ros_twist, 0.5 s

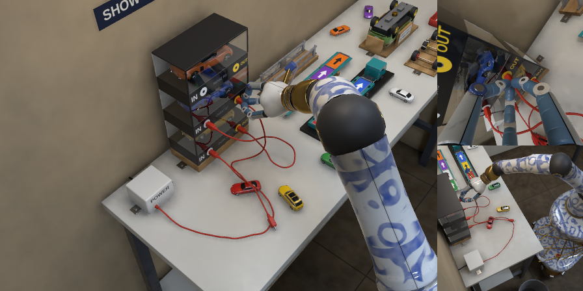R 703 -132 165, 82 20 -53, -52 -12 -85, 2, tips 0 -7 145, 9 5 146, -9 5 146. Base. Camera -7 395 955, 58 -35 -73, -57 -82 -6

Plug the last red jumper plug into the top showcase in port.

twist: {linear: {x: -0.034, y: -0.007, z: 0.030}, angular: {x: -0.02, y: 0.02, z: 0.17}}
gripper: {position: 0.026}
thumb: {thumb_x: 0.000, thumb_y: -0.012, thumb_z: 0.001}
index: {index_x: 0.014, index_y: 0.009, index_z: 0.002}
middle: {middle_x: -0.012, middle_y: 0.008, middle_z: 0.001}
cmd_vel: {linear: {x: 0.001, y: 0.000}, angular: {z: 0.001}}
